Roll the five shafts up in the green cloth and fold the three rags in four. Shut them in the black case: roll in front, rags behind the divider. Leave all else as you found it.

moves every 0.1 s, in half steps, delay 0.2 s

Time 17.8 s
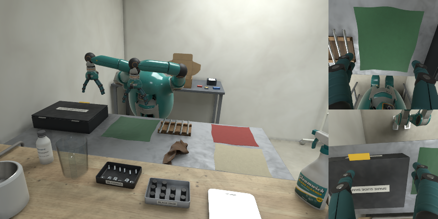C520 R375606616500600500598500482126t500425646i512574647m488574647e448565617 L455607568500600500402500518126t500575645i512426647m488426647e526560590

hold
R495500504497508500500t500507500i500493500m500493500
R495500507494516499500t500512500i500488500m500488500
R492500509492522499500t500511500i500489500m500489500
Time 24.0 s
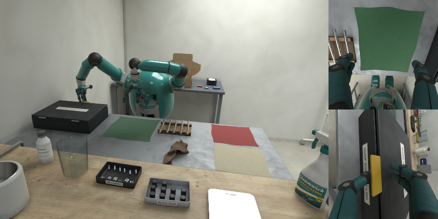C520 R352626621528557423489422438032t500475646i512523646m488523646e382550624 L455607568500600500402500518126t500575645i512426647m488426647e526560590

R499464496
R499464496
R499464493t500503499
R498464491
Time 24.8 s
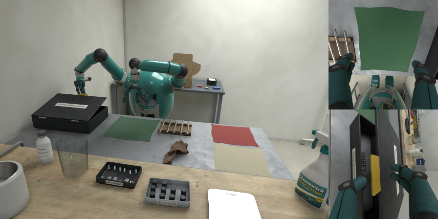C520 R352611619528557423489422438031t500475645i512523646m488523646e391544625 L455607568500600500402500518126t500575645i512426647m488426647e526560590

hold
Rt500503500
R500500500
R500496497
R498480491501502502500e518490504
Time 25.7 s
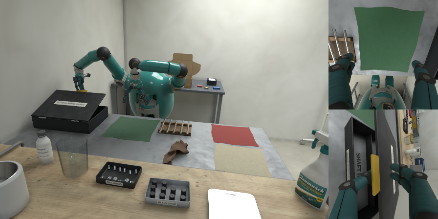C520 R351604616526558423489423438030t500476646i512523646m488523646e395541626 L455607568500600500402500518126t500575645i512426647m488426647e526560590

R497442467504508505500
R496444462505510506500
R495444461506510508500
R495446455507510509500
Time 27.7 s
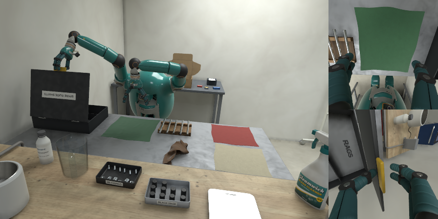C520 R344559565474577442487438423030t500477645i512523646m488523646e421552615 L455607568500600500402500518126t500575645i512426647m488426647e526560590

R494498454503508510500
R494500457503508510500
R494500459503506508500
R493500462503506508500
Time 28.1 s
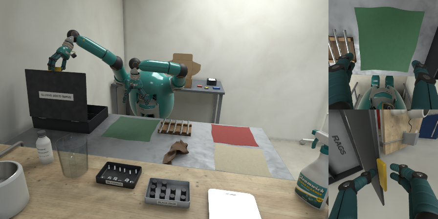C520 R342557552464577447486439422031t500476645i512523646m488523646e417556612 L455607568500600500402500518126t500575645i512426647m488426647e526560590

R496500465503506508500
R497500470502504506500
R497500477501502504500
R497498487
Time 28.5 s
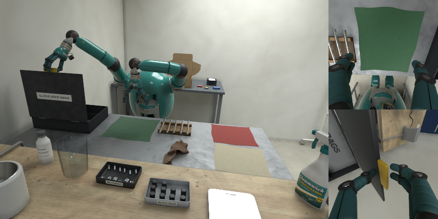C520 R340557545457576451486441420031t500476645i512523646m488523646e412557611 L455607568500600500402500518126t500575645i512426647m488426647e526560590

hold
hold
hold
hold
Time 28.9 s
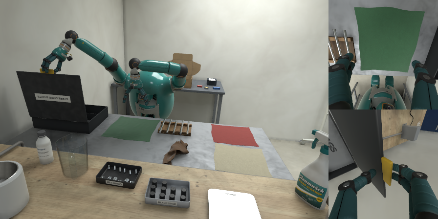C520 R340557542456576452486441420031t500476645i512523646m488523647e410557611 L455607568500600500402500518126t500575645i512426647m488426647e526560590

hold
R500504497501502502500t500491500i500509500m500509500
R501506494502502503500t500483500i500517500m500520500
R499508493t500480500i500521500m500522500
R498508491501502502500m500515500
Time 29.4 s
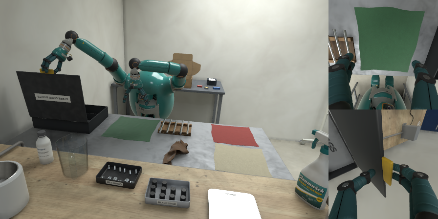C520 R340558542455576453486442420046t500468646i512530647m488531647e410558611 L455607568500600500402500518126t500575645i512426647m488426647e526560590

R497508492501502502500t500492500m500506500
R498508494502502503500
R498508494
R499508493501502502500
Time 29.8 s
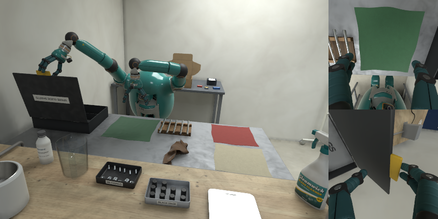C520 R339559540453575454486442420075t500454646i512546647m488546647e409559610 L455607568500600500402500518126t500575645i512426647m488426647e526560590

R499508493501502502500
R499510493502502503500
R499510493m500496500
R498512491501502502500
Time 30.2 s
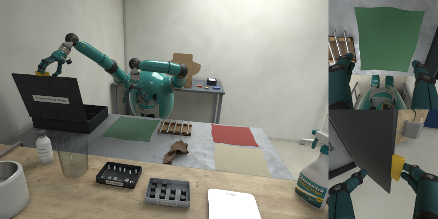C520 R339561539451575455486443419078t500453646i512547647m488549647e409560610 L455607568500600500402500518126t500575645i512426647m488426647e526560590

R498512491i500498500m500494500
R498512491504500502500i500497500m500493500
R498514494504502502500m500491500
R498510494m500492500
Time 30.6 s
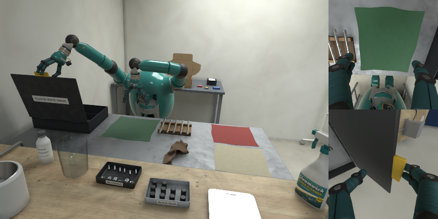C520 R339562537449574457486443419077t500453646i512546646m488548646e408561609 L455607568500600500402500518126t500575645i512426647m488426647e526560590

Ri500500501
Ri500501500m500497500
R500500500m500499500
hold
Rt500496500i500504500m500504500
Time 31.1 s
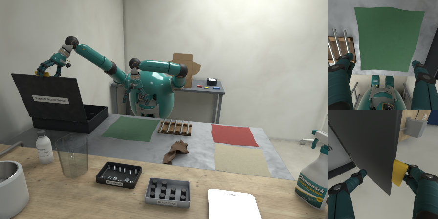C520 R339564536448575458486444419074t500453646i512546647m488542646e408562609 L455607568500600500402500518126t500575645i512426647m488426647e526560590

R500504497t500488500i500512500m500515500
R498508494t500481500i500519500m500524500
R498510491t500484500i500518500m500523499
R499508493t500489500m500517499
R499508493t500493499m500505499
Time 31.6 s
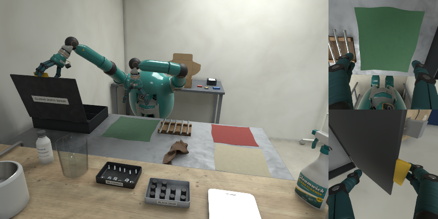C520 R338565535448575458486444419111t500436646i512563647m488564647e407563609 L455607568500600500402500518126t500575645i512426647m488426647e526560590

R499508493m500499500
R498510491t500499500
R498510491
R497508492t500501500
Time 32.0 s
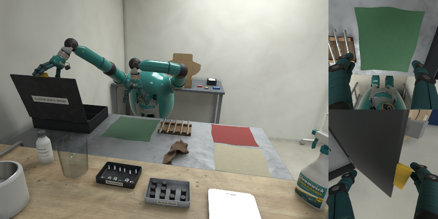C520 R338567533449575458486444419122t500430645i512568647m488568646e406564608 L455607568500600500402500518126t500575645i512426647m488426647e526560590

R498508494
R499508493
R501510492
R499510493
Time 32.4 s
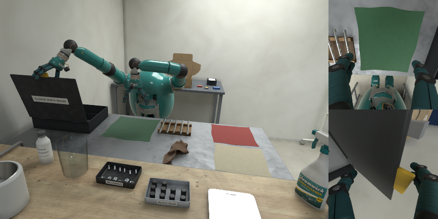C520 R338569532448574458486444419120t500431645i512568647m488568646e405565608 L455607568500600500402500518126t500575645i512426647m488426647e526560590

R499510493
R497508492
R498508494
R499504496
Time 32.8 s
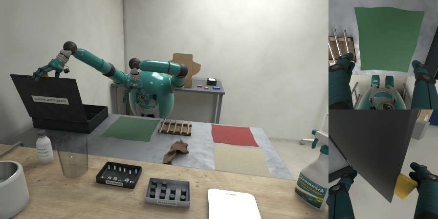C520 R338571530448575458486444419120t500431645i512568647m488568646e404566608 L455607568500600500402500518126t500575645i512426647m488426647e526560590

hold
hold
hold
R501492502 L507502499t500492500i500509500m500509500
R501482502 L514502499t500488500i500512500m500512500
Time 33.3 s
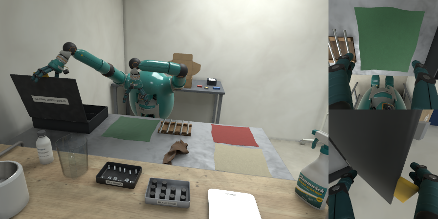C520 R338571529449575458486444419120t500431645i512568647m488568646e404566608 L455607568500600500402500518126t500575645i512426647m488426647e526560590

R501474504 L518502501t500489500i500511500m500511500
R501474504 L521502501t500491500i500511500m500511500
R501472504 L523504500500498500500t500493500i500511500m500511500
R501470504 L524504502t500494500i500511500m500511500
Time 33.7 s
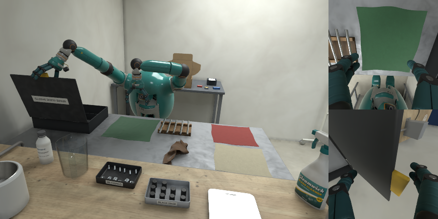C520 R338567530448575458486444419120t500431645i512568647m488568646e401562610 L459608568500600500402500518105t500562646i512440647m488440647e530560590

R502472506 L526504500t500494500i500511500m500511500
R503474508e454470526 L526504500t500494500i500511500m500511500
R505474509e458474528 L528506501t500493500i500511500m500511500
R505474513e489482511 L532506503t500492500i500511500m500511500
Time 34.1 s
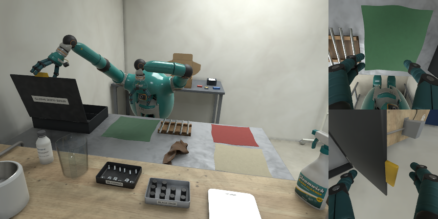C520 R338561531448575458485444418120t500431645i512568647m488568646e393557614 L464609568500600500401500517084t500554646i512454647m488454647e535561590

R510474515e524490499 L537508502t500491500i500512500m500512500
R514472517 L538508500t500491500i500512500m500512500
R514474522 L540510502t500491500i500512500m500512500
R514480525501500502500 L540512502t500491500i500513500m500513500
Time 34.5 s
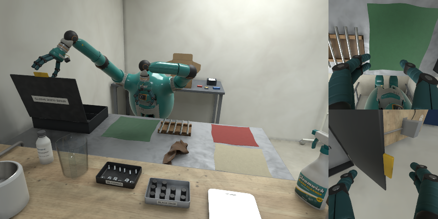C520 R340555535449575457486444419120t500431645i512568647m488568646e395554616 L472610568500600500401500517060t500544646i512467647m488467647e543562591

R515482526 L538512500t500489500i500507500m500507500
R517484528 L537512502t500488499i500506499m500506499
R517490528 L534512501t500487499i500504499m500504499
R517498525502500499500 L531512501t500493500i500502500m500502500
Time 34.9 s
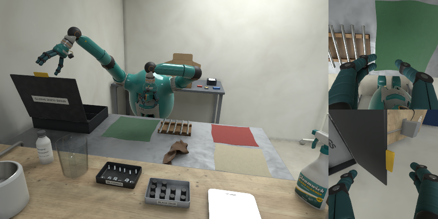C520 R343551540448574458486444419120t500431645i512568647m488568646e406554614 L480613569500600500401500517037t500532646i512478647m488478647e551564592

R518504524503500498500 L528514501t500494498i500507498m500507498
R519508528506500495500 L526516500t500497500i500501500m500501500
R522510528509498495500 L526518500t500494499i500503499m500503499e523502510
R522514528509498493500 L526518500t500486496i500509497m500509497
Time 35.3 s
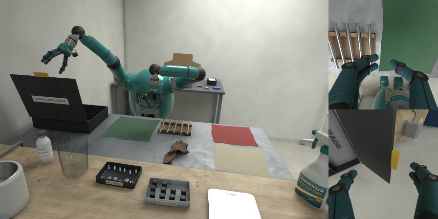C520 R348551546450576459485446417120t500431645i512568647m488568646e415555613 L486616569500600500402500517022t500523645i512483646m488483646e557565593

R523516530513498490500 L526518500t500500501i500500501m500500501
R523518530514496489500 L526520500t500495498i500504499m500504499
R525520529514496489500 L523522500t500505502i500494502m500494502
R525520529516496488500 L523520500
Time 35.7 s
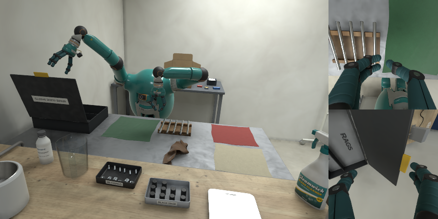C520 R353555552456582464484454413120t500431645i512568647m488568646e419555613 L492620569500600500402500517013t500517644i512486645m488486645e562567595

R524518527517496489500 L523520500t500504502
R523520526515496490500 L520518500
R521520524513496490500 L517518499
R520518522513498490500 L516516500
